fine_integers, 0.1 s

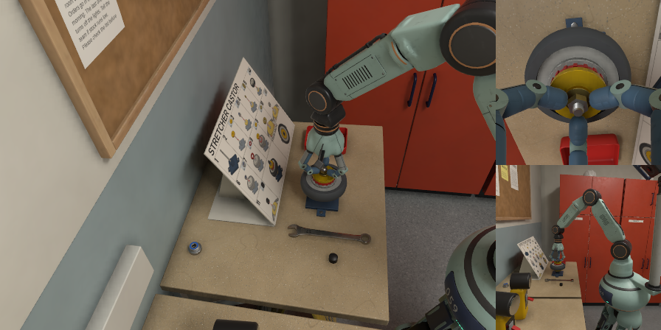R 304 -360 113, 0 -1 -100, 57 -82 1, 23, tips 0 -20 133, 17 10 132, -17 10 133. Base. Camera 522 332 886, -2 -70 -71, -98 14 -11
30387,-35981,11297,29887,9411,-23,2339,0,-1969,13260,1712,993,13241,-1701,974,13284,0,0,0

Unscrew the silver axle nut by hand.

30406,-35995,11289,31221,2525,-6,2358,0,-1986,13265,1682,988,13238,-1708,987,13277,-11,-9,0
